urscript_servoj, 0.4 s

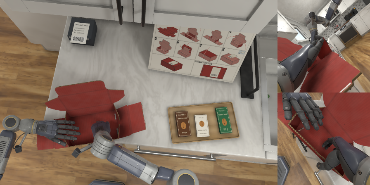R joints 25 79 -87 94 63 -75 42, 485 -21 938, -18 -9 -98, 86 46 -20, 61, tips 15 7 124, 23 83 125, 6 83 125, -10 40 66, -21 39 60. L joints 53 47 -68 66 121 -86 -94, 477 135 912, 2 -66 -75, 5 75 -66, 29, tips 55 -104 74, 26 -142 98, 4 -153 102, -18 -145 97, -40 -122 86. Torso joints 578. Base. Camera 381 -195 1990, 30 3 -95, 11 -99 1
servoj([0.4397, 1.3767, -1.5120, 1.6444, 1.0931, -1.3048, 0.7308]) # right
rq_move(93) # right
set_thumb([0.015, 0.007, 0.124]) # right
set_index([0.023, 0.083, 0.125]) # right
set_middle([0.006, 0.083, 0.125]) # right
set_ring([-0.010, 0.040, 0.066]) # right
set_little([-0.021, 0.039, 0.060]) # right
servoj([0.9267, 0.8226, -1.1828, 1.1473, 2.1104, -1.5031, -1.6322]) # left
rq_move(179) # left
set_thumb([0.055, -0.104, 0.074]) # left
set_index([0.026, -0.142, 0.098]) # left
set_middle([0.004, -0.153, 0.102]) # left
set_ring([-0.018, -0.145, 0.097]) # left
set_little([-0.040, -0.122, 0.086]) # left
set_torso([0.578])
set_base([0.000, 0.000, 0.0000])

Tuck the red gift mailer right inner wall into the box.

servoj([0.3999, 1.3809, -1.5075, 1.5731, 1.1346, -1.3281, 0.6935]) # right
rq_move(154) # right
set_thumb([0.015, 0.024, 0.123]) # right
set_index([0.024, 0.076, 0.125]) # right
set_middle([0.006, 0.077, 0.124]) # right
set_ring([-0.010, 0.040, 0.063]) # right
set_little([-0.021, 0.039, 0.057]) # right
servoj([0.9292, 0.8395, -1.1694, 1.1741, 2.1172, -1.5086, -1.5731]) # left
rq_move(180) # left
set_index([0.027, -0.144, 0.097]) # left
set_ring([-0.018, -0.145, 0.098]) # left
set_little([-0.040, -0.121, 0.087]) # left
set_base([0.000, 0.000, 0.0002])
